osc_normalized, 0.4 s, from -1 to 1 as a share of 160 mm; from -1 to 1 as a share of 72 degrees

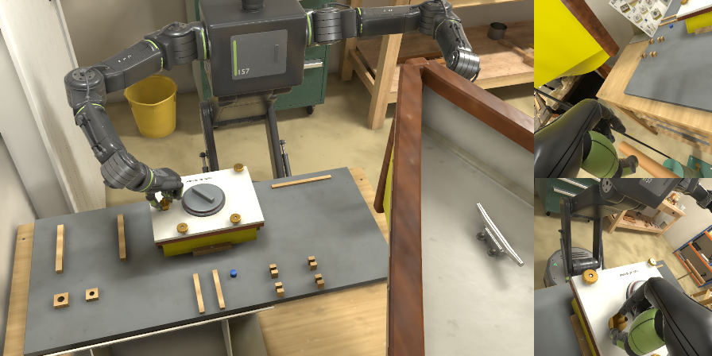R 451 -328 135, 0 -1 -100, -56 83 -1, 10, tips 15 28 124, 15 63 126, 7 44 66, -10 41 58, -21 41 53. L 476 378 192, 1 -1 -100, -80 60 -1, 22, tips 15 -21 124, 15 -73 125, 7 -43 74, -10 -40 66, -21 -39 60. Base. Camera 1373 -309 1095, -69 18 -70, 25 97 1

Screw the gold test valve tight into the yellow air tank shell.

[0.008, -0.004, 0.001, 0.004, -0.002, -0.290, 1.00, 0.000, 0.000, 0.000, 0.000, 0.000, 0.000, 0.001, 0.001, -0.015, -0.006, 0.005, -0.009, -0.001, 0.003, -0.007, 0.001, 0.002, -0.001, 0.000, 0.000, 0.000, 0.54, 0.000, 0.000, 0.000, 0.000, 0.000, 0.000, 0.000, 0.000, 0.000, 0.000, 0.000, 0.000, 0.000, 0.000, 0.000, 0.000, 0.000, 0.000]
